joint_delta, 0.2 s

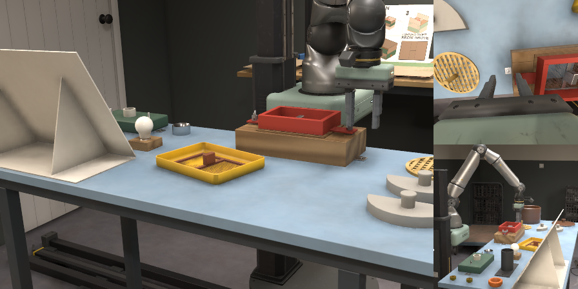R joints 53 25 -7 113 5 42 27, 278 -397 90, 0 1 -100, -100 0 0, 44. Torso joints 480. Base. Camera 646 -1537 385, -52 81 -28, 84 53 -4

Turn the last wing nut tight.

R513493497511500493483501 B500500500
